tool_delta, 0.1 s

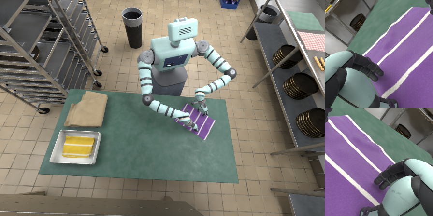R 318 1123 365, 5 99 11, 87 0 -49, 44, tips 13 11 104, 17 68 105, 3 67 105. L 408 1123 498, -8 99 -10, -78 0 63, 44, tips 13 -11 105, 18 -68 106, 3 -68 105. Base. Camera 1147, 6 90 43, 100 -7 0

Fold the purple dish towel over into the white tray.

R500500502500500500499t500500500i500500500m500500500 L500500502500500500501t500500500i500500500m500499500 B500500500
